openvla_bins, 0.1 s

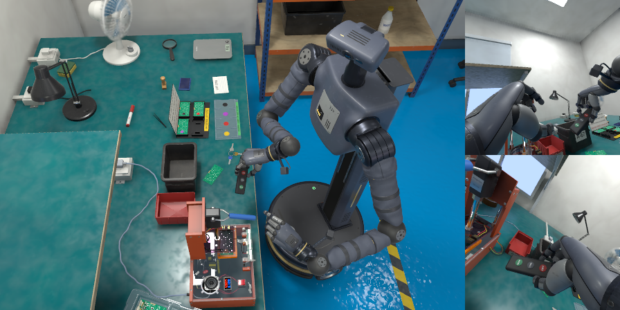R 41 73 1585, -37 61 70, -93 -24 -28, 20, tips 14 22 124, 17 69 126, 6 45 63, -10 43 56, -22 41 51. L 133 215 1421, -54 -43 73, 53 50 69, 27, tips 15 -18 125, 15 -76 125, 6 -44 74, -10 -41 66, -22 -40 60. Base. Camera 1542, 0 -59 -81

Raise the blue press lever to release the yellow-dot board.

128 128 128 128 128 128 13 128 128 128 128 128 128 128 128 128 128 128 128 128 128 128 123 138 117 130 124 136 72 128 128 128 128 128 128 128 128 128 128 128 128 128 128 128 128 128 128
